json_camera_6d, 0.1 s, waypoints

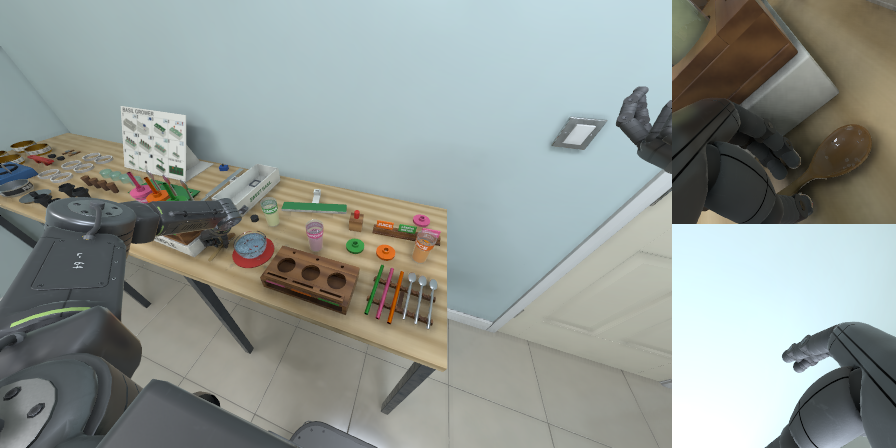R 429 -151 259, 34 -94 -7, -63 -28 73, 81, tips 13 -11 103, 20 89 104, 5 90 105, -9 33 56, -18 33 50. L -400 71 782, 0 73 68, 95 21 -22, 20, tips 12 -23 105, 20 -56 105, 5 -56 105, -8 -34 56, -18 -33 50. Base. Head 19 43. Camera 599, 0 -73 -68
{"right": {"position": [0.429, -0.151, 0.259], "rotation": [0.701, 0.203, 0.683, -0.627, -0.281, 0.727], "gripper": 0.081, "thumb": [0.013, -0.011, 0.103], "index": [0.020, 0.089, 0.104], "middle": [0.005, 0.090, 0.105], "ring": [-0.009, 0.033, 0.056], "little": [-0.018, 0.033, 0.050]}, "left": {"position": [-0.400, 0.071, 0.782], "rotation": [0.306, -0.651, 0.695, 0.952, 0.211, -0.222], "gripper": 0.020, "thumb": [0.012, -0.023, 0.105], "index": [0.020, -0.056, 0.105], "middle": [0.005, -0.056, 0.105], "ring": [-0.008, -0.034, 0.056], "little": [-0.018, -0.033, 0.050]}, "base": [0.000, 0.000, 0.000], "head": [0.333, 0.750]}

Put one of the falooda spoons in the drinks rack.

{"right": {"position": [0.470, -0.136, 0.282], "rotation": [0.153, 0.431, 0.889, -0.714, -0.574, 0.401], "gripper": 0.081, "thumb": [0.013, -0.010, 0.103], "index": [0.020, 0.089, 0.104], "middle": [0.005, 0.090, 0.105], "ring": [-0.009, 0.033, 0.057], "little": [-0.018, 0.033, 0.051]}, "left": {"position": [-0.401, 0.070, 0.781], "rotation": [0.306, -0.650, 0.695, 0.952, 0.211, -0.222], "gripper": 0.021, "thumb": [0.012, -0.023, 0.105], "index": [0.020, -0.056, 0.105], "middle": [0.005, -0.056, 0.105], "ring": [-0.008, -0.034, 0.056], "little": [-0.017, -0.032, 0.049]}, "base": [0.000, 0.000, 0.000], "head": [0.323, 0.746]}
